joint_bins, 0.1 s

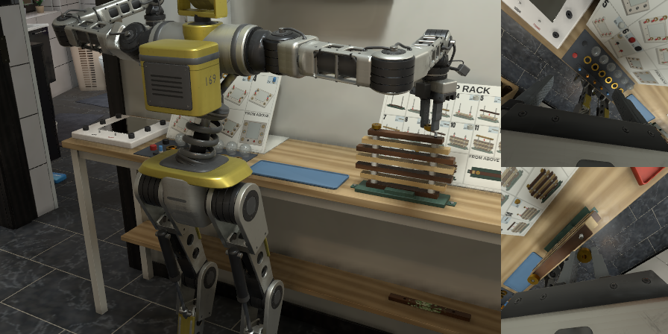R joints 97 109 -94 108 89 -93 -150, 262 -530 221, 0 0 -100, -50 -87 0, 26. L joints 144 86 -125 120 -78 105 -118, 320 380 315, 0 0 -100, 48 -88 0, 110. Torso joints 451. Base. Camera -1189 -851 670, 80 47 -36, 50 -87 -4

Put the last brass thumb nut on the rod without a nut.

128 126 128 125 128 129 127 45 128 128 128 128 128 128 128 255 128 128 128 128
